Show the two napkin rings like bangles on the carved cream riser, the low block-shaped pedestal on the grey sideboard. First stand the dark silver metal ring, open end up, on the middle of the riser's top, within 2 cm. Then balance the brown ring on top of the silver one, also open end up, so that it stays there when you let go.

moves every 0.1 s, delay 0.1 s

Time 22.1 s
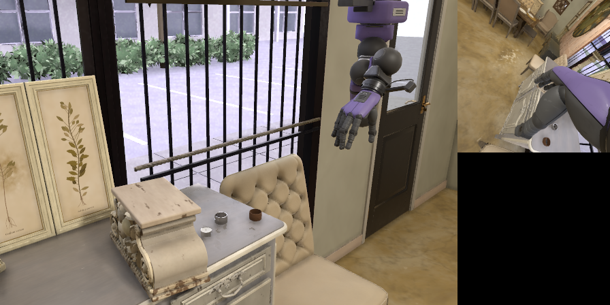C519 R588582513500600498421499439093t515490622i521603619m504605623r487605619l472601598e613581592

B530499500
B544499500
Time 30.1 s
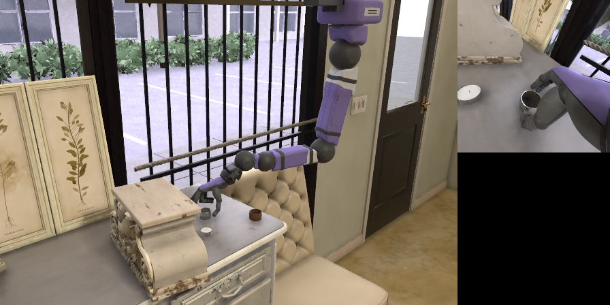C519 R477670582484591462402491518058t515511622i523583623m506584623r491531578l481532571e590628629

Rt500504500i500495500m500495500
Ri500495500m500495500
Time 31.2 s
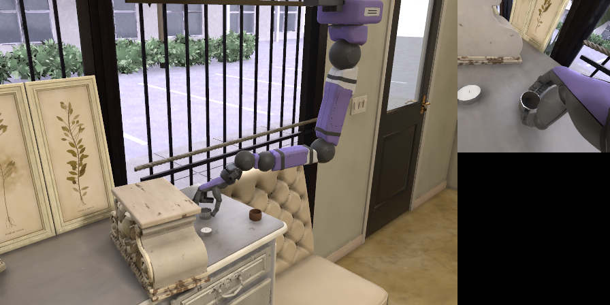C519 R477670583484591462402491518042t516515622i524573623m506571623r491531578l481532570e590628629

Rt501521495r500499496l502499496
Rt501521495i499488498m500490497r500499496l502499496
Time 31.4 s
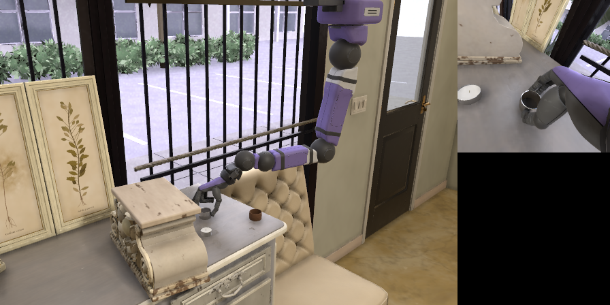C519 R477670583484591462402491518039t515517622i524572623m506572623r492531576l482532567e590628629

Rr500499496
Rr500499496l501499496
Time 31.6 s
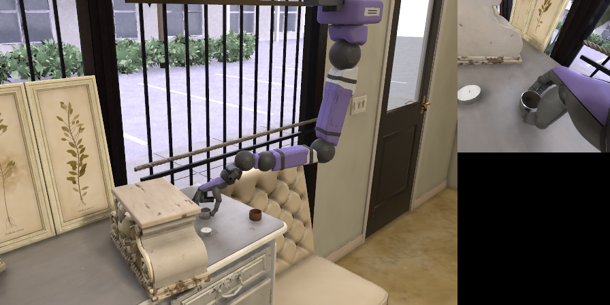C519 R477670582484591462402491518039t515518622i524572623m507571623r492530574l483531565e590628629

Rt502521495i498489498m499490497r500499496l501499496
R500499500
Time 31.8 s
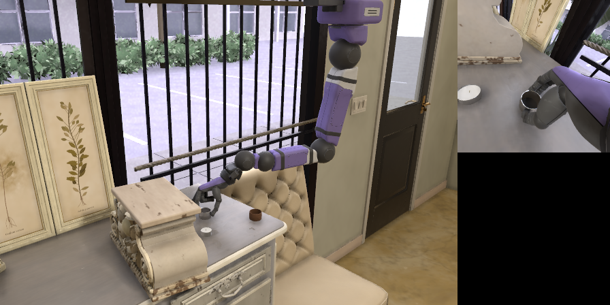C519 R477670582484591462402491518039t515518622i525571623m507571623r492529572l484530562e590628629

R500490500r500499496l500500497
R499479499
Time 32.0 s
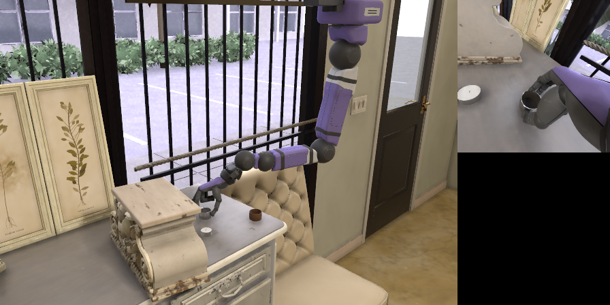C519 R477670583484591462402491518039t515517622i524571623m506571623r492529570l484530560e590628629

R497466496499499501500r500499496
R495457493498498502500
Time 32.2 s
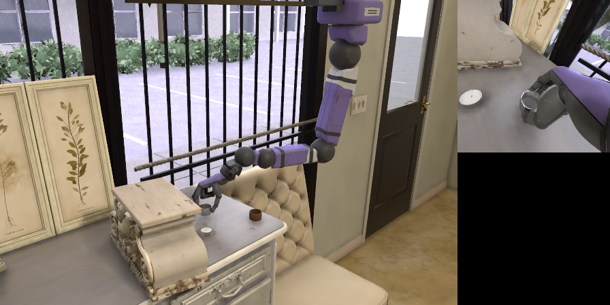C519 R477664582484591462402491518039t515517622i524571623m506571623r492528568l483530559e590628629

R493450489498497504500r500500496l500501499
R492448485498497505500
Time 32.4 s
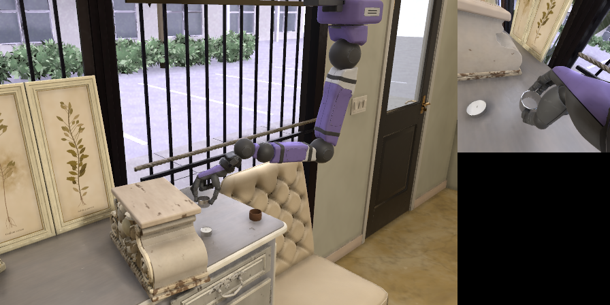C519 R476655581483590460402489517039t515517622i524571623m506571623r492528567l483530558e589628629

R491448481497497505500
R488450478497497505500
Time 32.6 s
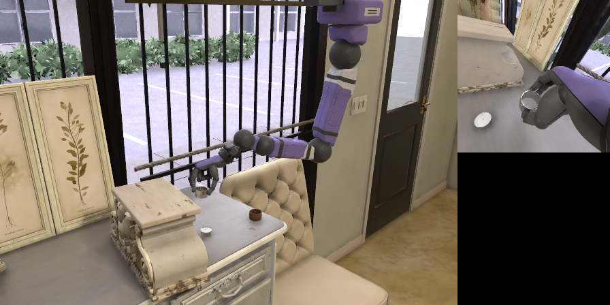C519 R474644577481589459402485515039t515517622i524571623m506571623r492528565l483531557e587627627

R486452474498497505500
R484455470499497504500
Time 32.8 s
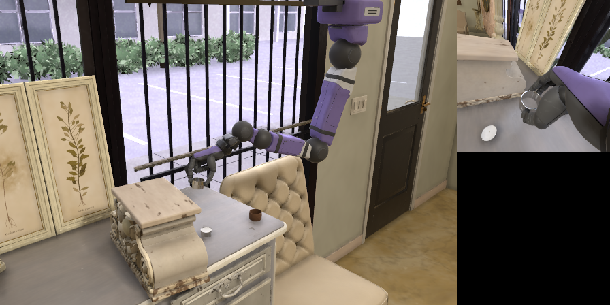C519 R472634572478587456402482513039t515517622i524571623m506571623r492528565l483531557e583626625

R482458466499497502500
R480462463500498500500
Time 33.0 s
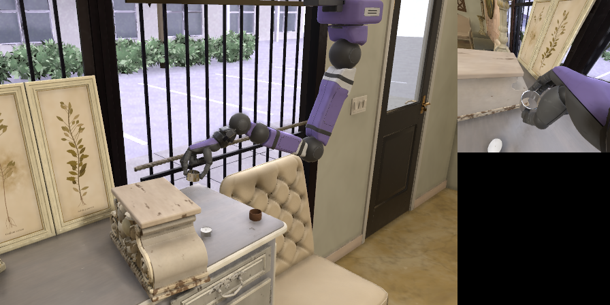C519 R468625566477586455403480511039t515517622i524571623m506571623r492528565l483531557e577624621

R478468459501498499500
R477473455502497498500
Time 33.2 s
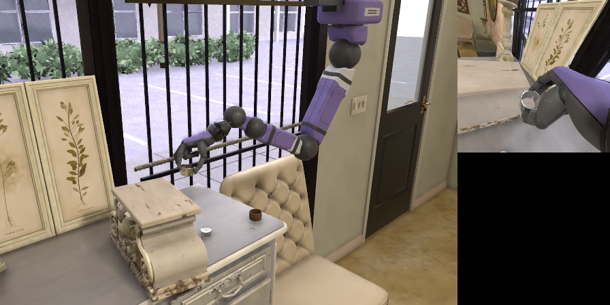C519 R464617558478586455402480509039t515517622i524571623m506571623r492528565l483531557e570620615

R475481454503497496500
R474486451503497495500
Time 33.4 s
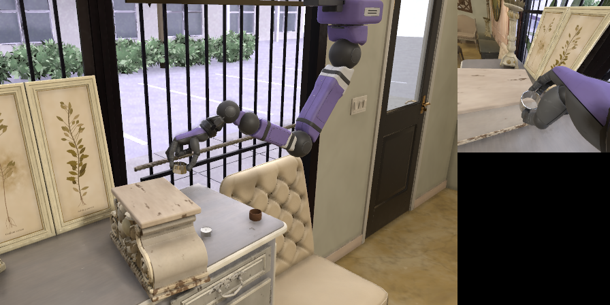C519 R460612549481588456402482507039t515517622i524571623m506571623r492528565l483531557e563614607

R473494451503498495500
R474501451503498495500
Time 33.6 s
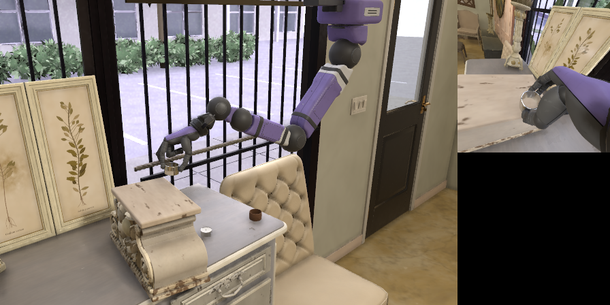C519 R454610538485589457401486504039t515517622i524571623m506571623r492528565l483531557e555607600

R477509456502499496500
R481514462501499498500
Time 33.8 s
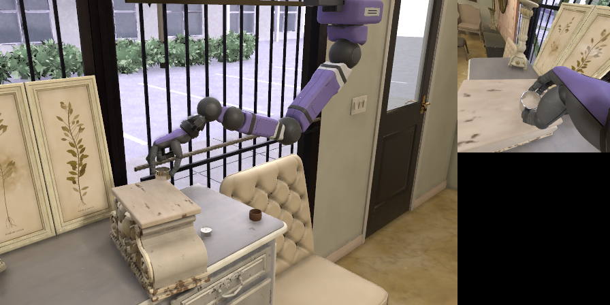C519 R449611528489591459401489503039t515517622i524571623m506571623r492528565l483531557e549598593

R487518474501500499500
R492516484
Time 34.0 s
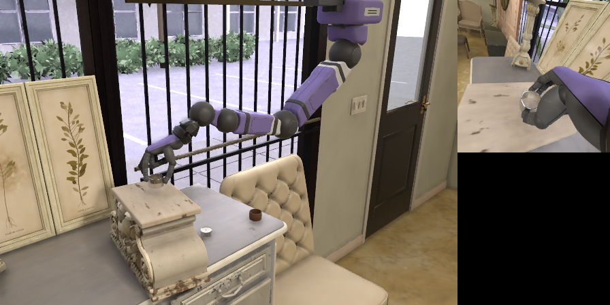C519 R446614521491591460400491502039t515517622i524571623m506571623r492528565l483531557e546591589

R497511493
hold
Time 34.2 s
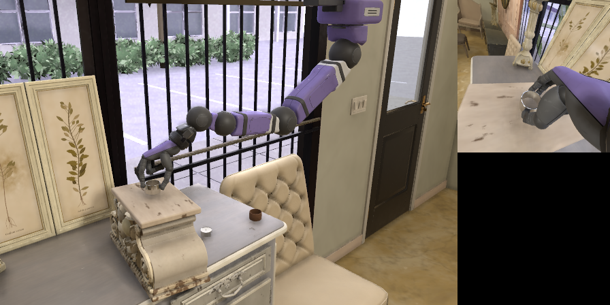C519 R444617519491591461400491503039t515517622i524571623m506571623r492528565l483531557e544587587

R500501500
hold
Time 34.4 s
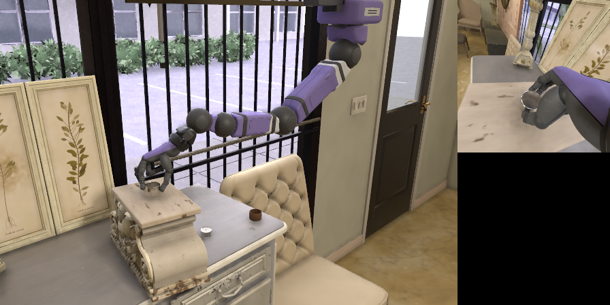C519 R444617518490591461400491503039t515517622i524571623m506571623r492528565l483531557e544587587

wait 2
R500501500
R501503499
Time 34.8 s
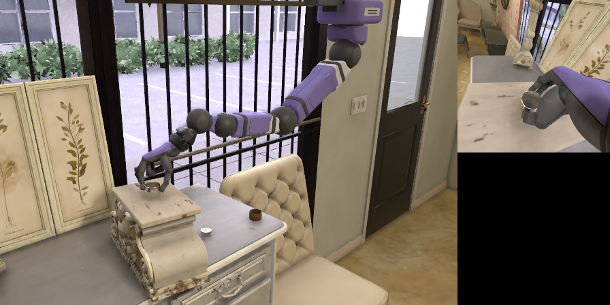C519 R444617519490591460400491503039t515517622i524571623m506571623r492528565l483531557e544587587

R502504498
R503505498
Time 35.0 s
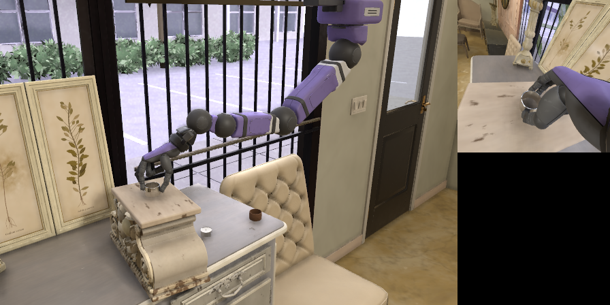C519 R444618518490591460400491503039t515517622i524571623m506571623r492528565l483531557e544587587

R502505498
R502504499
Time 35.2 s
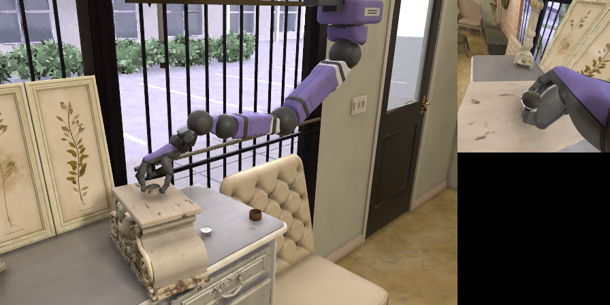C519 R445619518490591460400491503039t515517622i524571623m506571623r492528565l483531557e545588587

R501503500
R500503500
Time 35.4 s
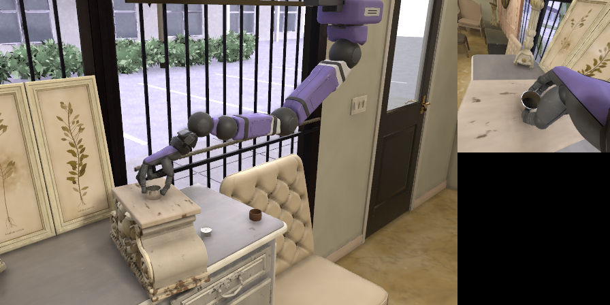C519 R445620518490591460400491503039t515517622i524571623m506571623r492528565l483531557e545588587

R500500500
hold
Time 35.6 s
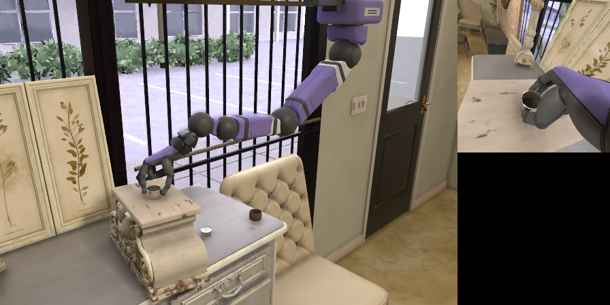C519 R445620518490591460400491503039t516517622i524571623m506571623r492528565l483531557e545588587

hold
hold
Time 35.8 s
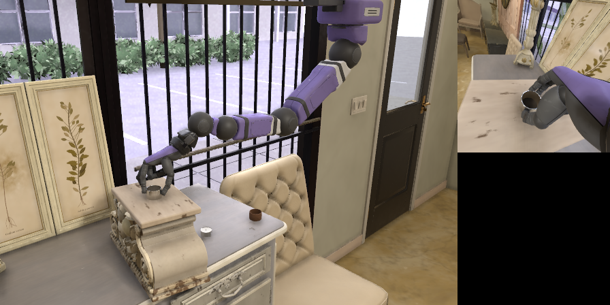C519 R445620518490591460400491503039t516517622i524571623m506571623r492528565l483531557e545588587

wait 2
R500500501t502518496i499490499m500492498
Rt501508499i499496500m500497500r500500499
Rt500499500i500501500m500501500r500500501
Rt500498500i500502500m500502500r499500500
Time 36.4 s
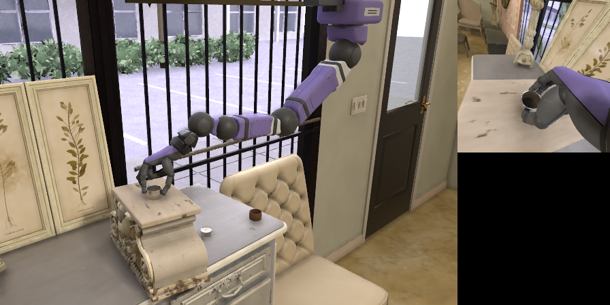C519 R445620518490591460400491503039t516517622i524572623m506571623r492528565l483531557e545588587

Rt500497500i500503500m500503500r500500499
Rt500496500i500504500m500504500r500500499
Rt500494500i500508500m500509500r500500503l500500505
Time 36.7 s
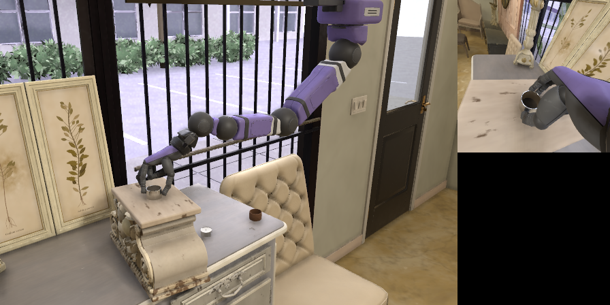C519 R445620518490591460400491503044t516515622i524574623m506573623r492528566l483531557e545588587

Rt499498500r500501506
Rl499501510
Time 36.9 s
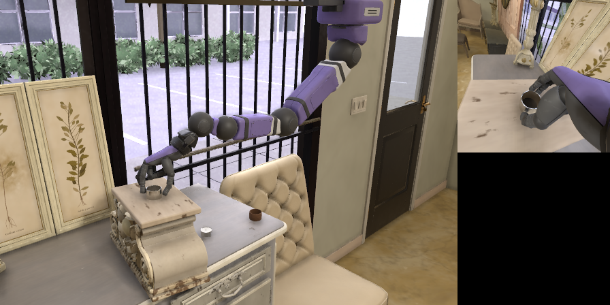C519 R445620518490591460400491503050t516512622i524577623m506577623r492528566l483531558e545588587

Rl500501506
Rt500501500r499502506
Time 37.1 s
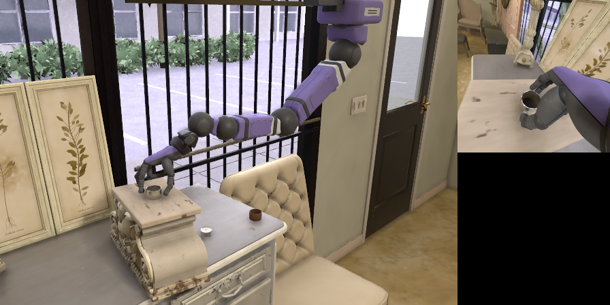C519 R445620518490591460400491503055t515511622i524581623m506582623r492529571l483531562e545588587

Ri500501500r499502505l500501502
Rl500501502
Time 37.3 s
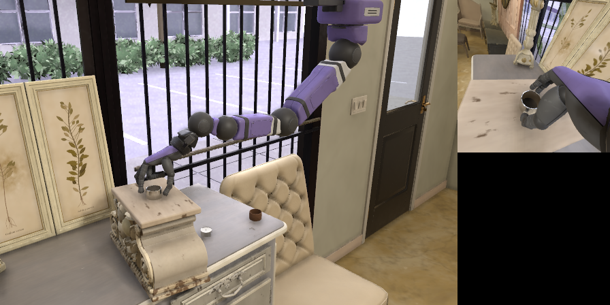C519 R445620518490591460400491503055t515512622i524582623m506582623r492529573l482531565e545588587

Rr500501503l500501505
hold
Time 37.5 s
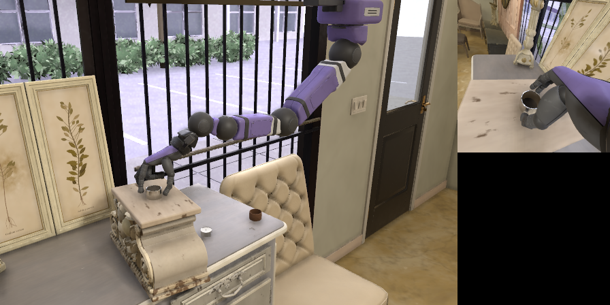C519 R445620518490591460400491503055t515512622i524582623m506582623r491531577l482532568e545588587

R500499500t500497500i500503500m500504500r500500501
R501490501t500494500i500507500m500507500
R504479503
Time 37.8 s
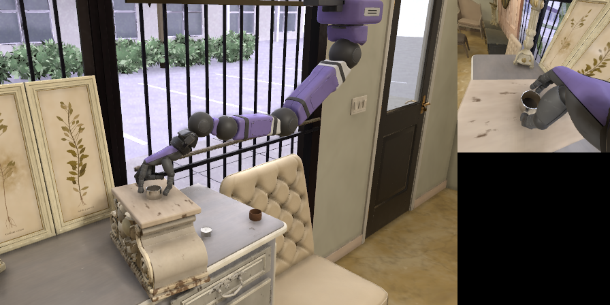C519 R445620518490591460400491503056t515512622i524583623m506583623r491531579l482532570e545588587

R514475512499500501500
R527480523499500502500
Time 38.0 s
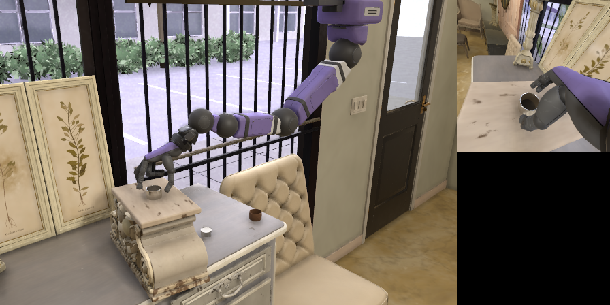C519 R446616518490591460400491503066t515507622i524588623m506588623r491531579l482532570e545588587

R537493531499500503500
R541503533498501504500
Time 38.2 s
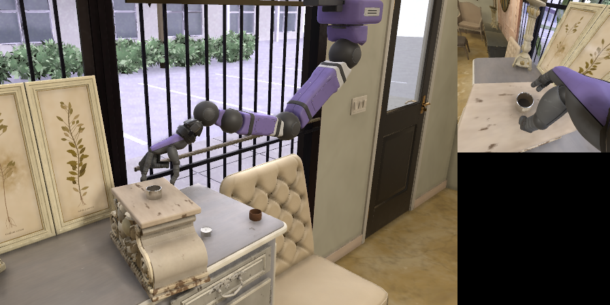C519 R451611523489591459401489503068t515506622i524589623m506589623r491531579l482532570e549594589

R543513534498501504500
R543518534497501504500
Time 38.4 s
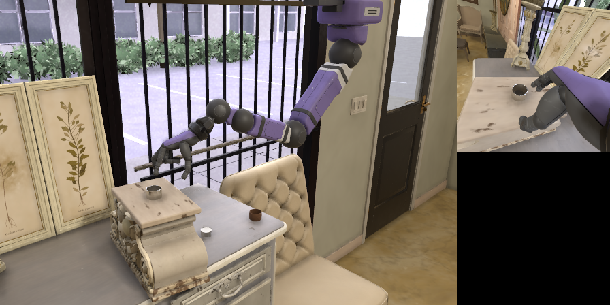C519 R459611529486590458401487504068t515506622i524589623m506589623r491531579l482532570e556603592

R541520534497501503500
R541522534498501503500
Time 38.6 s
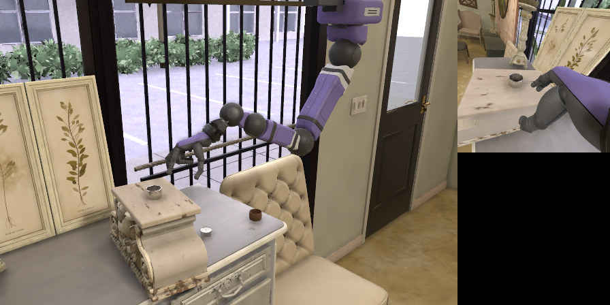C519 R468614536483588456401484504068t515506622i524589623m506589623r491531579l482532570e564611598

R541521532
R541523532499501502500
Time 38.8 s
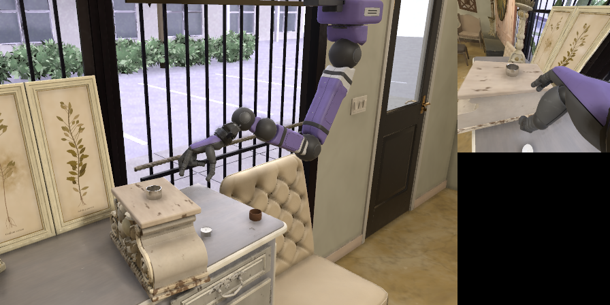C519 R476619543481587454402482506068t515506622i524589623m506589623r491531579l482532570e572618605

R539523532500501501500
R539525532501501499500
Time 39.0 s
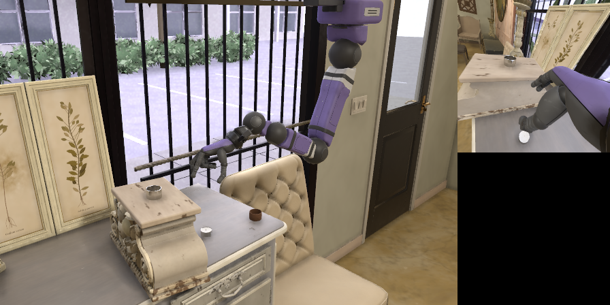C519 R484623550480586454402480506068t515506622i524589623m506589623r491531579l482532570e581623612

R538524531502500498500
R538525531502500497500
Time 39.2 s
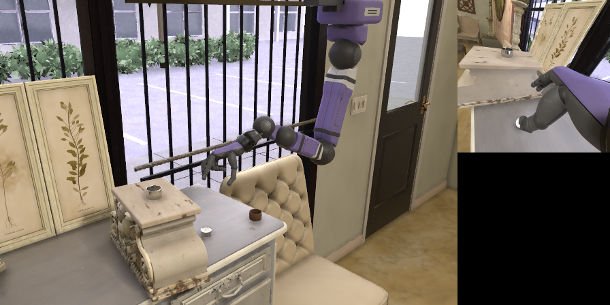C519 R492628556479587455402480507068t515506622i524589623m506589623r491531579l482532570e589627619

R538525531503501496500
R537526530503501495500
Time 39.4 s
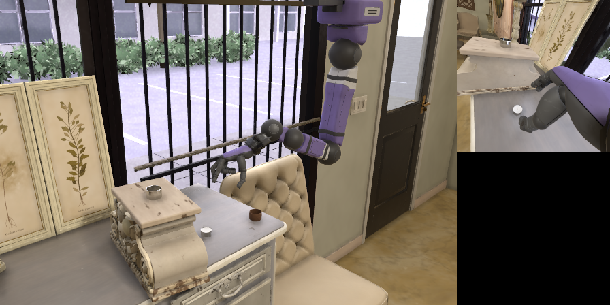C519 R500633563481588456402482507068t515506622i524589623m506589623r491531579l482532570e596629626

R537527530503501495500
R537529531504501495500
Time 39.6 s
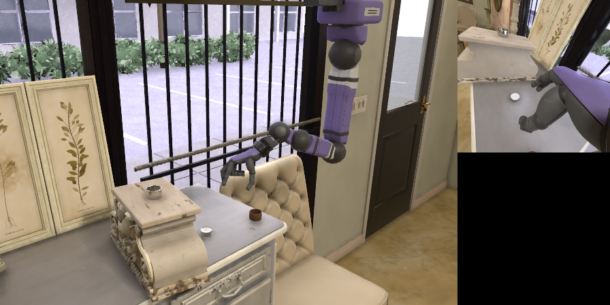C519 R508638569483589458401485507068t515506622i524589623m506589623r491531579l482532570e603629633

R536530528503501496500
R534531526502500497500
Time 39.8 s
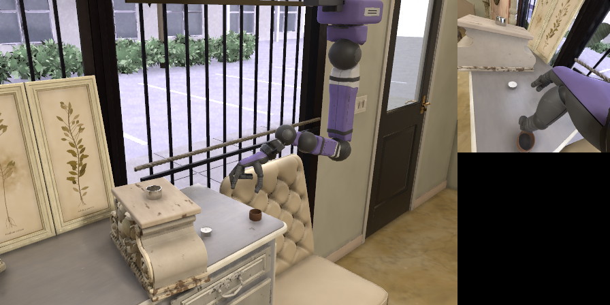C519 R516644576486591460401488508068t515506622i524589623m506589623r491531579l482532570e610629640

R528531522501500498500
R520528515
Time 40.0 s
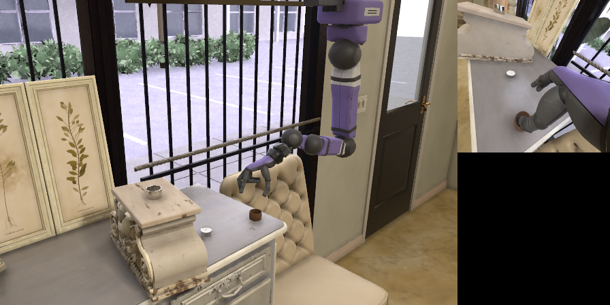C519 R523651581488592462401490508068t515506622i524589623m506589623r491531579l482532570e617628648

R510518507500500499500
R504508503
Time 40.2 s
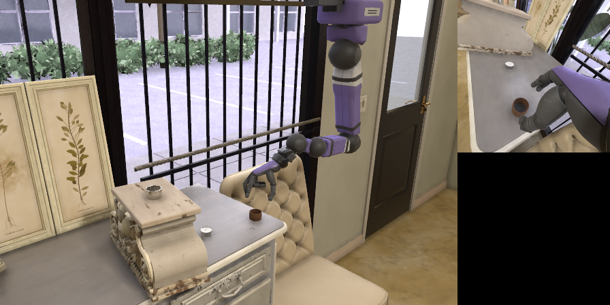C519 R527657585488592462401491508068t515506622i524589623m506589623r491531579l482532570e623626654

hold
hold
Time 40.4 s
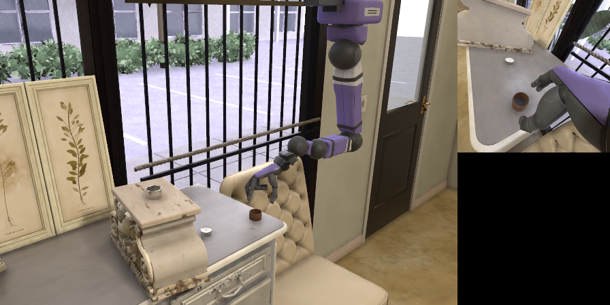C519 R528659586489592463401491508068t515506622i524589623m506589623r491531579l482532570e624625655

R492506497t500503500i500499500m500498500
R486512494t500504500i500497500m500496500
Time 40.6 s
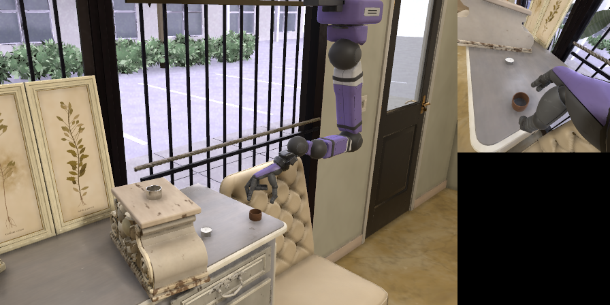C519 R528659586489592463401492508068t515506622i524589623m506589623r491531579l482532570e624625655

R487519491i500496500
R494522490t500505500i500498501m500498500r500500499
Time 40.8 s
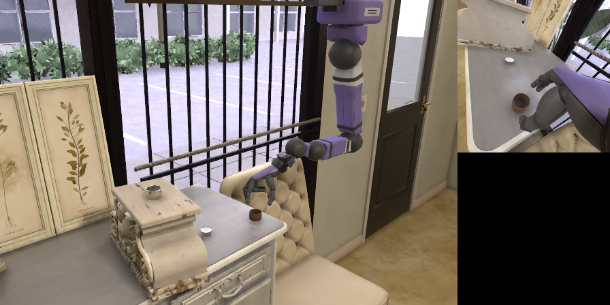C519 R525661584489592463401491508065t515508622i524588623m506588623r491531579l482532570e623626652

R498521490t500501500i500498500m500499500
R500515491t500504499i499496500m500497499r500500498l501500500
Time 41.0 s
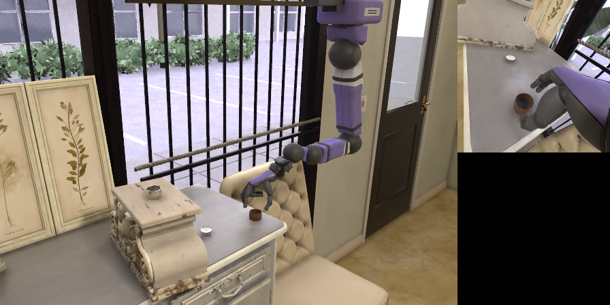C519 R524665583489592463401492508060t515510622i524586623m506586623r491531579l482532570e622627651

R501509495t500510499i499493500m500493499r500499496l501499497
Rt500501500i500501500m500499500r500500499l500500501
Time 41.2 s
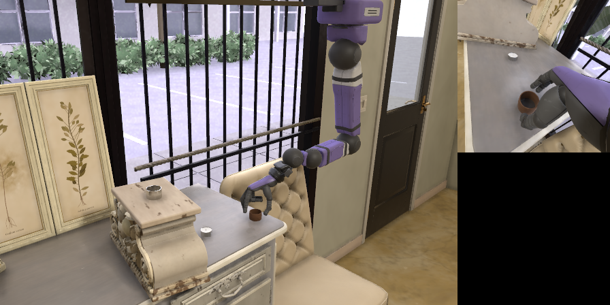C519 R523669581489592463401491508058t515512622i524584623m506585623r491531578l482532570e621627651

Rt500496501m500502501
Rr500500501
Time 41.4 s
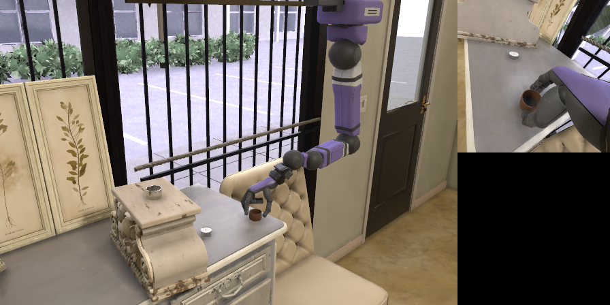C519 R523670580489592463401491508049t515517622i523581623m506581622r491531577l482532568e621627651

Rt500501500i500498500m500495500
Rt500506500m500495500
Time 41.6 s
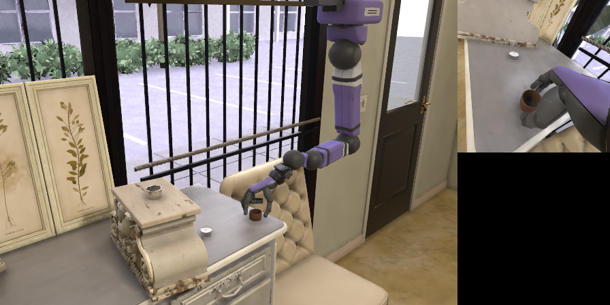C519 R523670580489592463401491508058t515512623i524585623m506584623r491531578l482532570e621627651

Rm500494500
Ri500498500m500495500
